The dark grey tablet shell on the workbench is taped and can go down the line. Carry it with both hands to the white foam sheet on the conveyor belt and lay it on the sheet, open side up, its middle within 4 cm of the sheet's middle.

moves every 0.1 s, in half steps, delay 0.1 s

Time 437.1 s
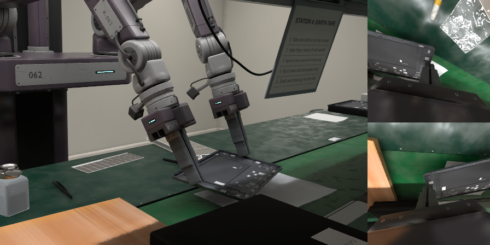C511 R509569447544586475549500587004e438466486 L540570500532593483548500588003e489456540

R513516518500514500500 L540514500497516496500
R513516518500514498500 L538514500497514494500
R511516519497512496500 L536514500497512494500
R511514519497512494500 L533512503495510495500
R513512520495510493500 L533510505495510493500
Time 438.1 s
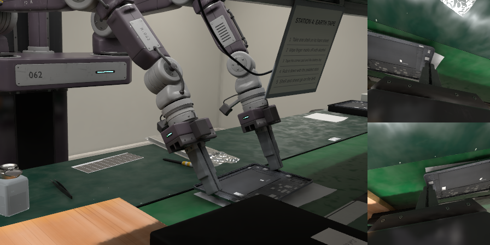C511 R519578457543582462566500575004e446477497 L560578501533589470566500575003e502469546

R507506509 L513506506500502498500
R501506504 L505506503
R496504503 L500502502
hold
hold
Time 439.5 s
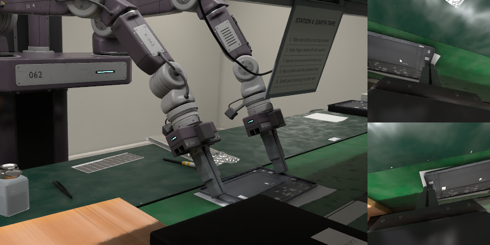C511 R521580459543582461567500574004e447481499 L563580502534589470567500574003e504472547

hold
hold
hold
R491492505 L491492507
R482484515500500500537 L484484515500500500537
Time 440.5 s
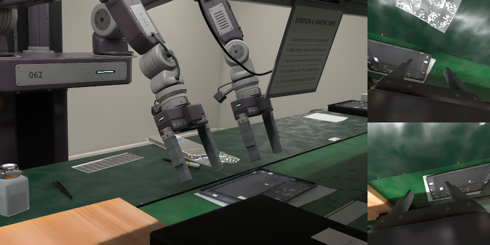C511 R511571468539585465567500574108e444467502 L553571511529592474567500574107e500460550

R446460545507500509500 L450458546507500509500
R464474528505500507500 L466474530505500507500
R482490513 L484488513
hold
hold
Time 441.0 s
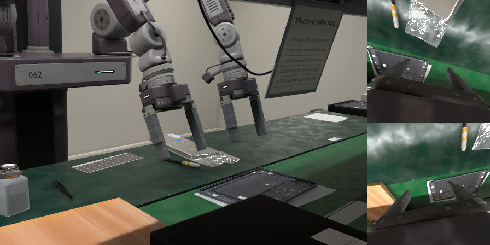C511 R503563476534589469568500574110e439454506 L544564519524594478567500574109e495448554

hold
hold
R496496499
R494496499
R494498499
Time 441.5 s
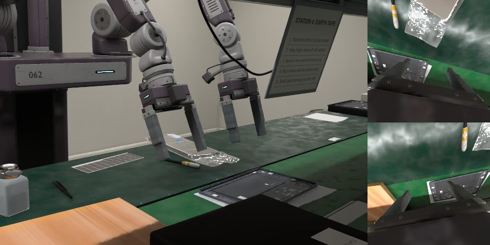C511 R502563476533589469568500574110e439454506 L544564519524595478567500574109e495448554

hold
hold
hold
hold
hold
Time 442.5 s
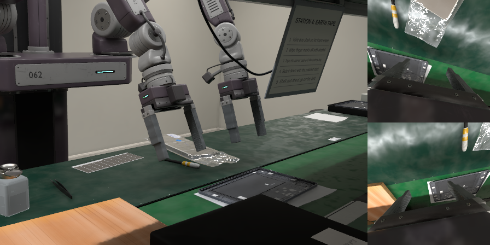C511 R502563475533589469568500574110e439454506 L544564519524595478567500574109e495448554

done
